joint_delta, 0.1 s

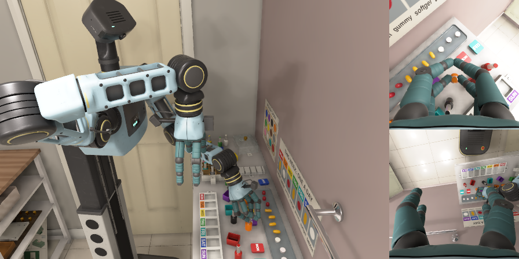R joints -2 122 23 118 -53 91 126, 365 -306 455, 0 0 -100, 0 100 0, 112, tips 19 -66 131, 19 66 131, -19 66 131, -19 -66 131. L joints 27 -8 -46 73 7 -63 101, 530 -118 105, 46 -34 -82, -60 -80 0, 0, tips 18 5 131, 19 -7 131, -19 -12 132, -19 13 131. Torso joints 865. Base. Camera 468 -841 831, -15 87 -46, 99 14 -5

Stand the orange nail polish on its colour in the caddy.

R500502501500501500501500 L463574513662527414493500t500498499i500506498m500507498r500493498 B500500500
